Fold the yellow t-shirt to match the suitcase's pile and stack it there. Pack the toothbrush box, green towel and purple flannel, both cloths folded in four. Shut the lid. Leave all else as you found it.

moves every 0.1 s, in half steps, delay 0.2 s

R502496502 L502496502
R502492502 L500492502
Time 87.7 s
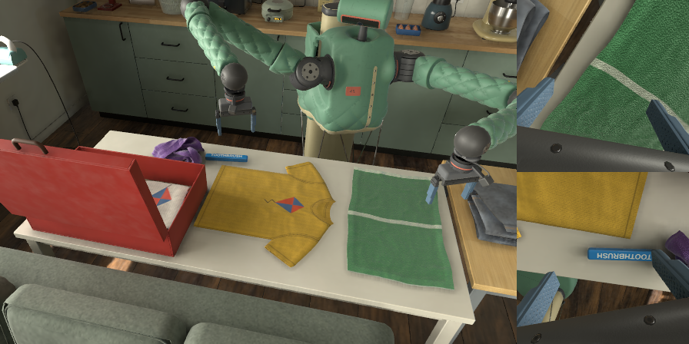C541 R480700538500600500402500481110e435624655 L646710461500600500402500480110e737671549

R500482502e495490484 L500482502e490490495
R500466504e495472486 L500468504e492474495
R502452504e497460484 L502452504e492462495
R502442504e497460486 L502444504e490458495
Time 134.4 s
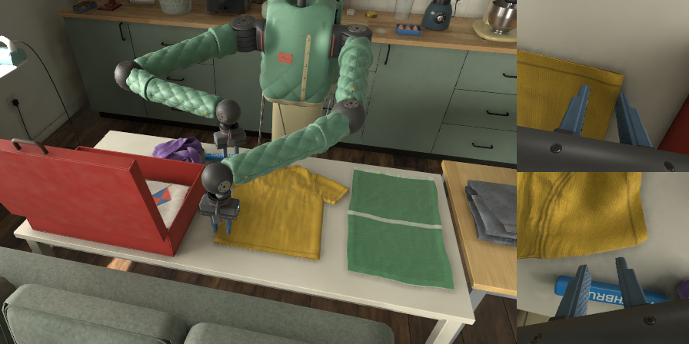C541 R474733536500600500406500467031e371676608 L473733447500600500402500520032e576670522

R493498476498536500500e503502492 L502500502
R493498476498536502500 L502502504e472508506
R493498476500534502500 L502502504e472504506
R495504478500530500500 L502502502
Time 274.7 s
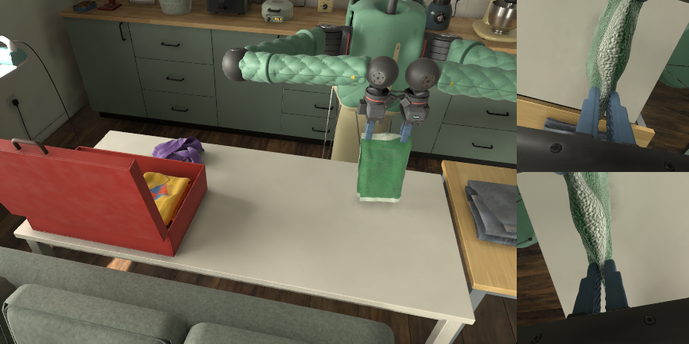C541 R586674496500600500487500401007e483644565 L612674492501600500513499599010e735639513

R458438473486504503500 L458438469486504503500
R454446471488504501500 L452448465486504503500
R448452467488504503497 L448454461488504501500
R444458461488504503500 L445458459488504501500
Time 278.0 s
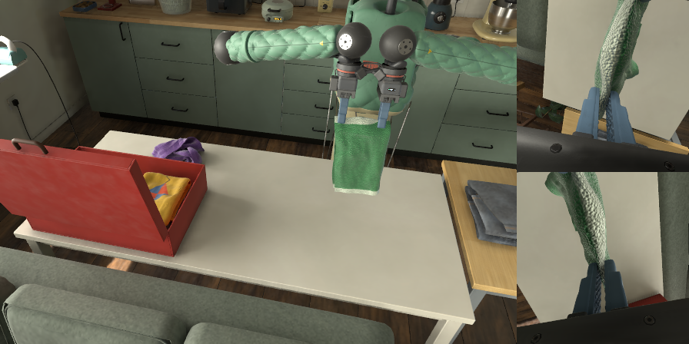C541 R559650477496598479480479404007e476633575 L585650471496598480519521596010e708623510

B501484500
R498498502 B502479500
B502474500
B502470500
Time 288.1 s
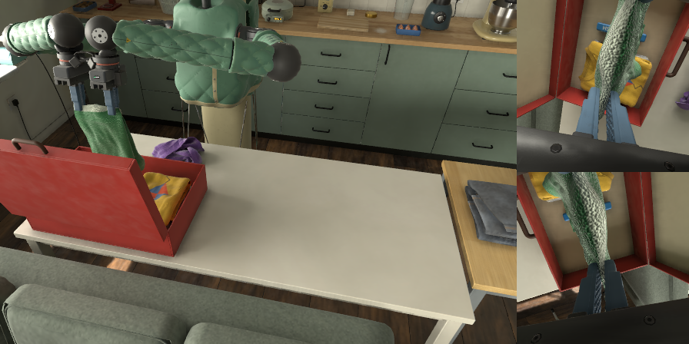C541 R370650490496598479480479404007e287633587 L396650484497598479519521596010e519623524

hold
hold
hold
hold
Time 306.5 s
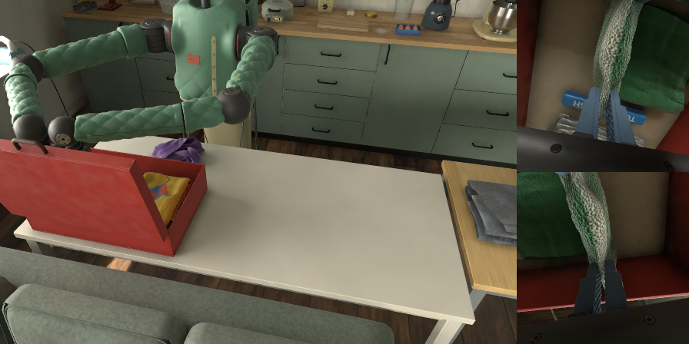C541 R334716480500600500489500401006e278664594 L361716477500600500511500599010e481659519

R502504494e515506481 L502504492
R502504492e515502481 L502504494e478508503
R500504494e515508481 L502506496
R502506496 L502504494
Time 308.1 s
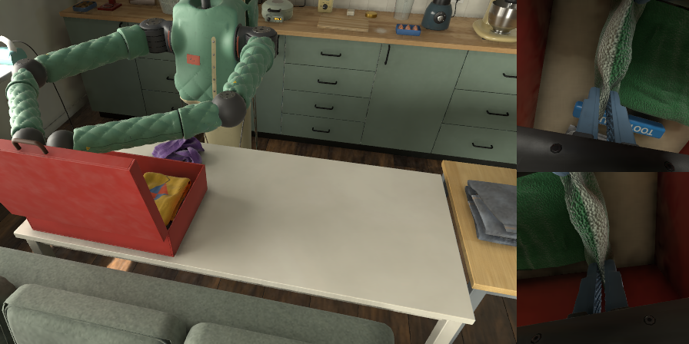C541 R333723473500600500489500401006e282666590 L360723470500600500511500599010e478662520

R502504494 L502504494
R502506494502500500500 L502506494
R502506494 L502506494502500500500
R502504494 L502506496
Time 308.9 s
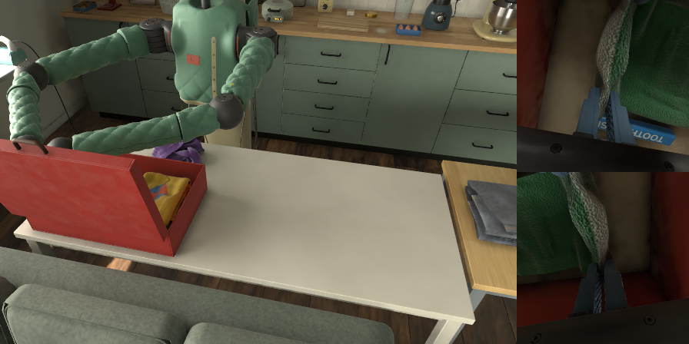C541 R333727470500600501489501401006e284668587 L360727467500600501511499599010e475664520

R502504494 L502506494
R502504494502500500500 L502504494
R502504494 L502504494502500500500
R502506494 L502504496
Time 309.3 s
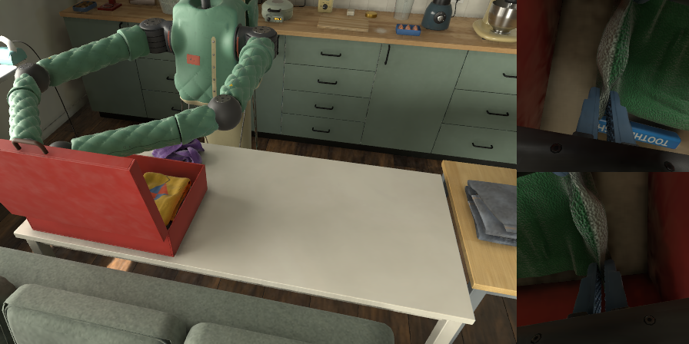C541 R333729468500600502489502401006e285669586 L359729465500600502511498599010e474666521

R502506496502500500500 L502506494
R502504496 L502504496502500500500
hold
R502498500
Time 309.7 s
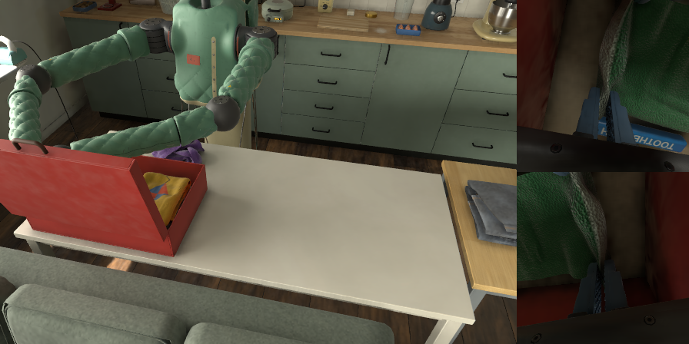C541 R332731467501600503489503401006e287670584 L359731463500600503511497599010e472667521

L502496502
hold
R502498500498500502500 L502498500498500500500
R500500494492502502500e511504487 L501500490492500500500
R497500488488502503514 L499500482486502503510
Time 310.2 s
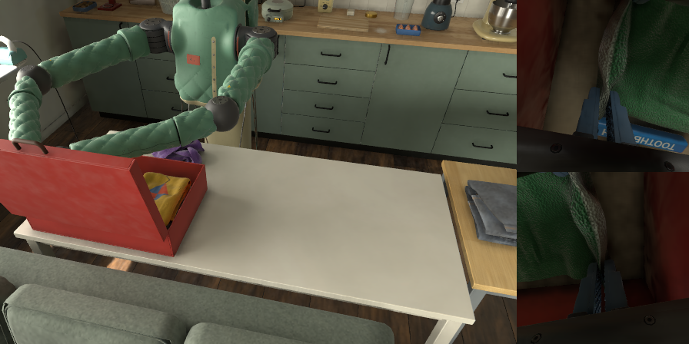C541 R332731466501600503489503401006e287670584 L359731463500600503511497599010e472667521

R497494484490502501500 L499496482
R499490484496502500520 L499492484496502500517
R499482486498504500500 L499484484498504500500
R499476490 L499476486498504500500
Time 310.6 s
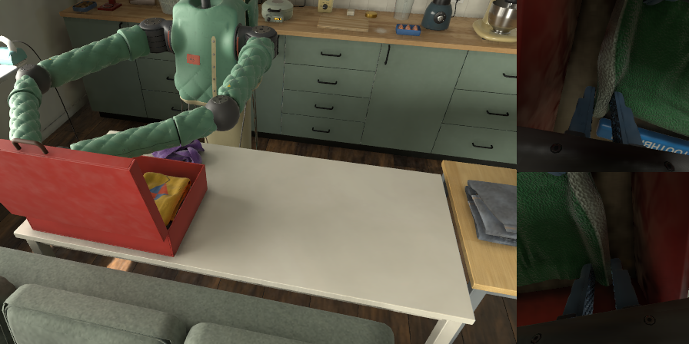C541 R332731463500600497487497401026e287670584 L359731459499600497512503599026e472667521

R502470494 L501470490e464492508
R502468496498502502500 L502468494498502500500
R502468498498504502500 L502468496
R502470500 L502470500498502500500
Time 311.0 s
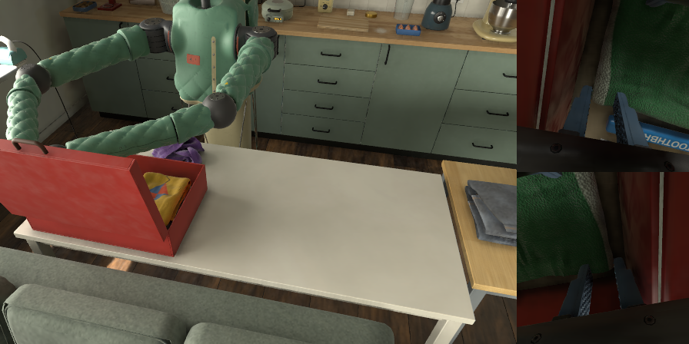C541 R331727461499600496486496401026e288668583 L358727456500600496515504599027e469664522

R502470502 L502468502
R502468504498502500500 L502468504498502500500
R504468506 L504468506
R504472508500502500500e511490487 L504472508500502500500
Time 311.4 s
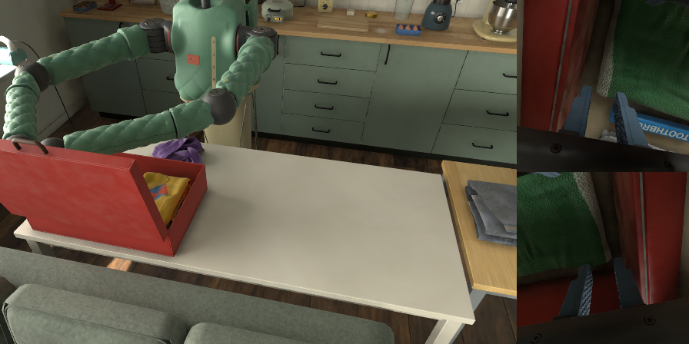C541 R331721460499600495484495401026e288666583 L358721456500600495516505599027e469661522

R504480506e511496489 L504482506
Le476508507
hold
hold
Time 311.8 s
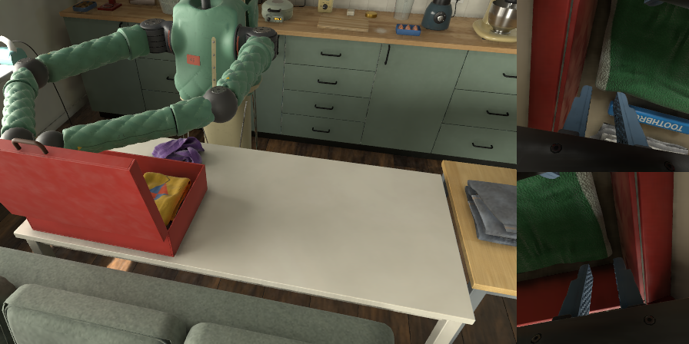C541 R332717461499600495483495402026e287663583 L358717457500600494517506598027e470659522

R502488508 L502488506
R505470512 L505470510500502502500
R507454522500502500500 L507454518500504502500
R510444529500504500504 L510444525500504500504
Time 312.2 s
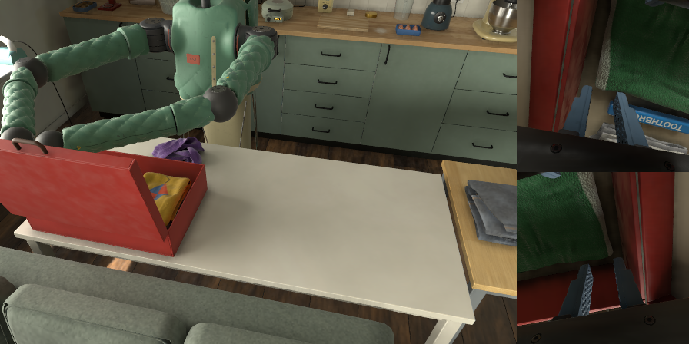C541 R331716462499600495483495402026e287662583 L358716457500600495517505598027e471658522

R514434539500504498500 L510434537502502500500e500478502
R517430549502502498509 L515430547504502500509e510474501
R518432557504500500500 L519432555506502500500e512476499
R520438559506500500503 L520440561506500500503
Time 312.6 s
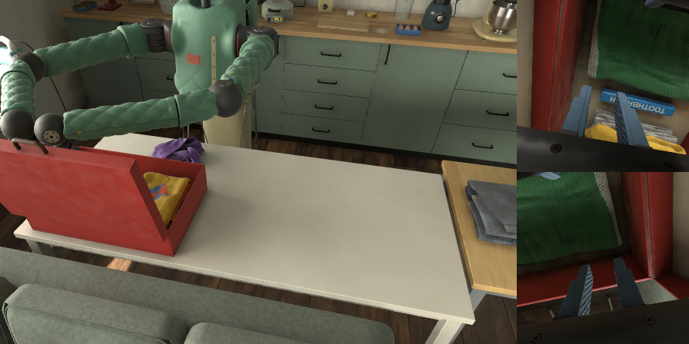C541 R333704469499600495480495402035e284658587 L360704463499600495519505598036e475653521

R520448557506500500500 L520448557504500500500
R517458553 L519460553504500500500
R515470541504500500500 L515472541
R510480529 L512478531504500500500
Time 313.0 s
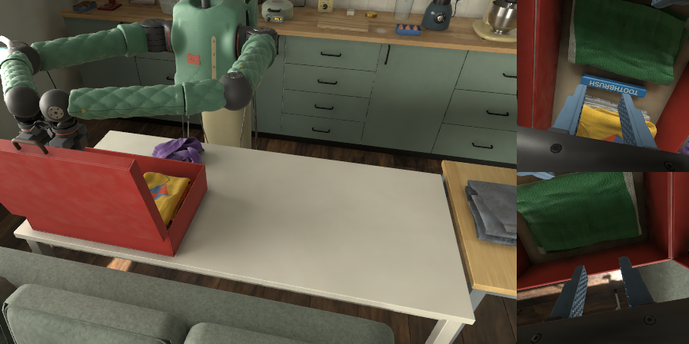C541 R337692481499600498481498402038e279654592 L363692475499600498520502598039e483646520

R507490518 L507488520
hold
hold
hold
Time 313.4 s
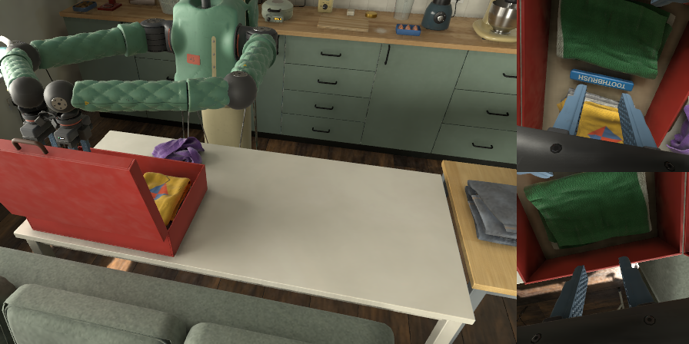C541 R338689486500600499480499402038e277653595 L365689480499600500520500598039e486645519

R507494510 L515494509
R511492521e500500500 L529492518e512500497
R518488535 L550490527
R523486547 L562486538
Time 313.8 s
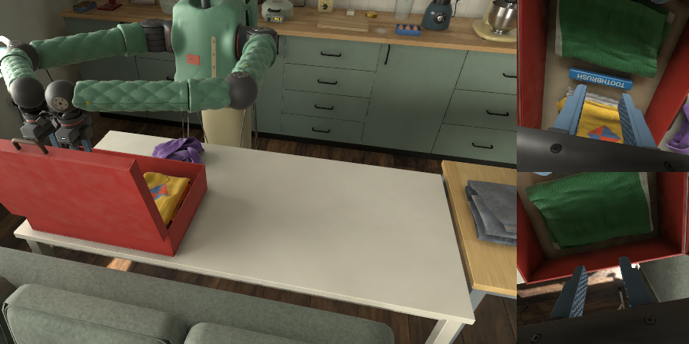C541 R339689487500600500480500402038e277653595 L367689481499600500520500598039e487645519

R528486556 L579488547
R532488562502500498500 L585490553500500498500
R536492566e489504517 L588492557e580502501
R536494566e487502519 L586494559
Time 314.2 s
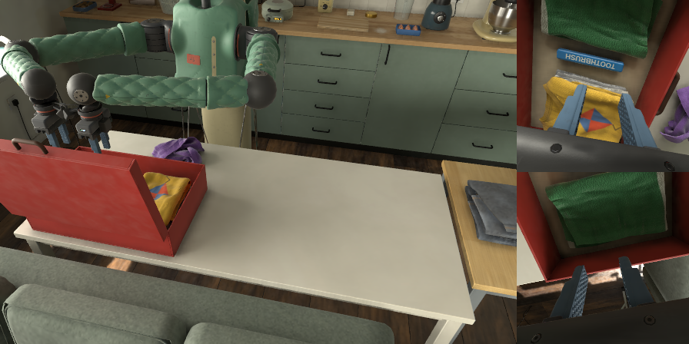C541 R344687497500600499480499402038e274652600 L380687489499600500520500598039e501644518

R540494570 L588494561
R542494570500500500503 L586496561502500500503
R542496570 L584498563
R544498571502500500504 L584500565502500500504
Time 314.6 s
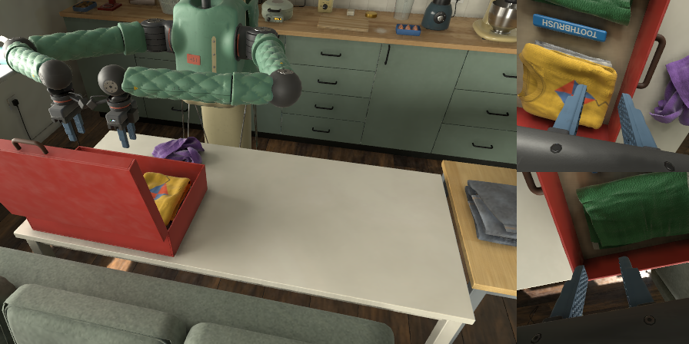C541 R351687511500600500480500402038e270652605 L398686501500600499520501598039e521643520

R547502573e495502508 L582502565e573510516
R548504571 L582506565e569510518
R550508571 L580510567500500498500e571512520
R553514573500500500504 L580516569500500498504e571516522
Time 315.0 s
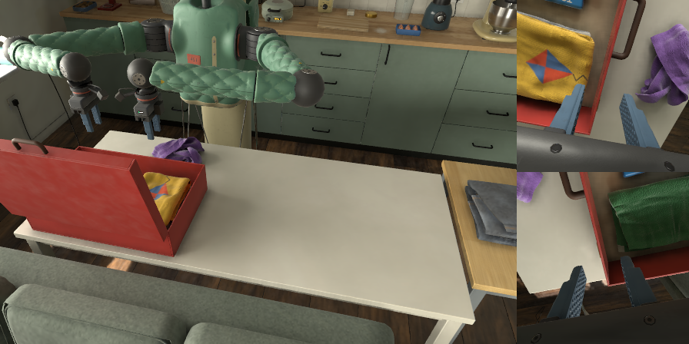C541 R360687526500600500480500402042e268652609 L415687514500600500520500598043e538645523

R555518573 L578520569e570518524
R556518571 L574522568e570518526
R558522571 L572524568
R558524571502500498503 L570524568
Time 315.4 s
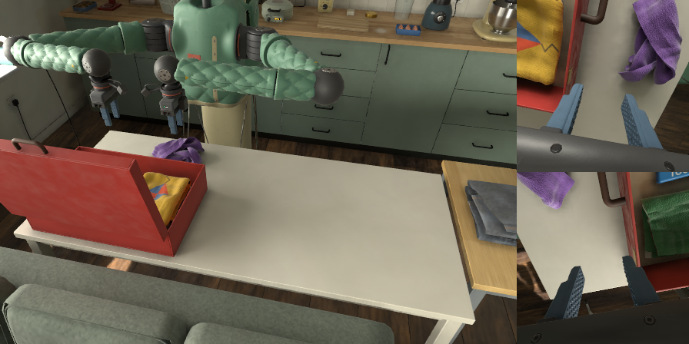C541 R371691541500600500480500402046e267652610 L431691529500600499520501598047e555646528

R552524565 L564524562
R548522557 L555522555502500500503
R537516544500500500500e511506481 L541516542
R526512530e509502485 L528512530
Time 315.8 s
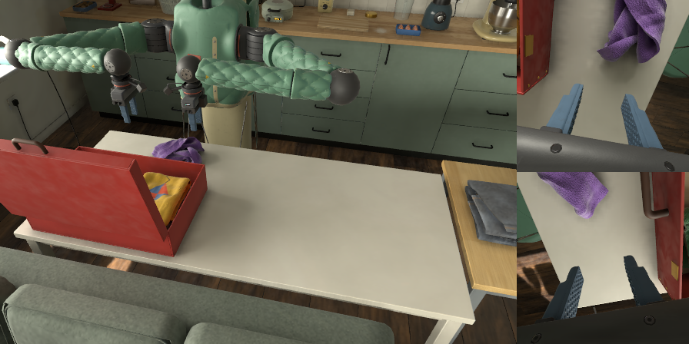C541 R382696555501600500480500402049e269655608 L445697542500600499520501598047e569650535

R513506517 L515506517
hold
R500496502 L498496502
hold
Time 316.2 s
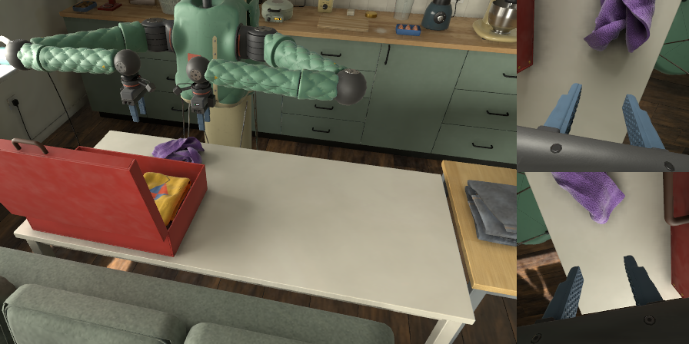C541 R387699560501600500480500402049e270655605 L450699547500600500520500598050e575651538

hold
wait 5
L498498502
R498498502 L496496502 B500501500
R496498500 L496496500 B499502500
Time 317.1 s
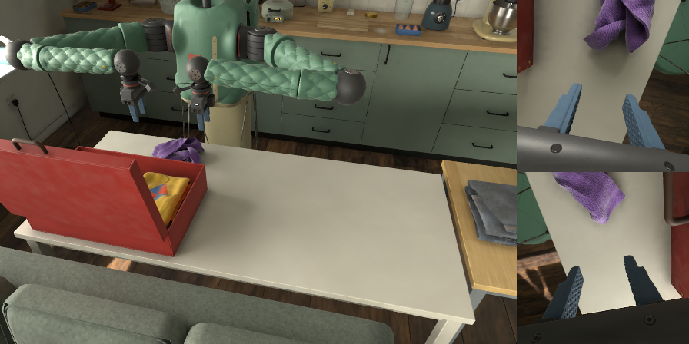C541 R387699560501600500480500402049e270655605 L450699547500600500520500598050e575651538

R494498500 L494498500 B499503500
R494496500 L492498500 B498504500
R490496499 L490498499 B498505500
R488498499 L490498499 B497506500
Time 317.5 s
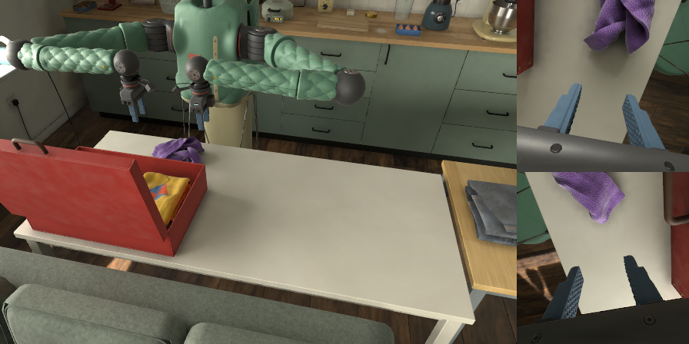C541 R386699560501600500480500402049e270655606 L449699547500600500520500598050e574651537

R486498499 L486498499 B497507500
R484496499 L484496499 B496508500
R482496497 L482496497 B496509500
R482498497 L482498497 B495510500
